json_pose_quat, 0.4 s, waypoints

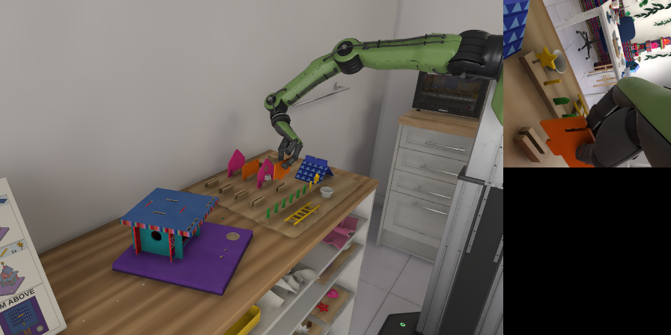R 292 -596 982, 61 3 -79, -1 100 3, 0, tips 15 39 124, 23 53 126, 6 54 125, -10 42 56. Base. Camera 1244 -20 1439, -74 -55 -39, -61 79 3
{"arm": {"position": [0.292, -0.596, 0.982], "rotation": [0.321, 0.002, 0.947, 0.016], "gripper": 0.000, "thumb": [0.015, 0.039, 0.124], "index": [0.023, 0.053, 0.126], "middle": [0.006, 0.054, 0.125], "ring": [-0.010, 0.042, 0.056]}, "base": [0.000, 0.000, 0.000]}

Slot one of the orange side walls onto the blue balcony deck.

{"arm": {"position": [0.292, -0.596, 0.992], "rotation": [0.322, 0.002, 0.947, 0.016], "thumb": [0.017, 0.049, 0.120], "index": [0.022, 0.047, 0.124], "middle": [0.005, 0.048, 0.122]}, "base": [0.000, 0.000, 0.001]}
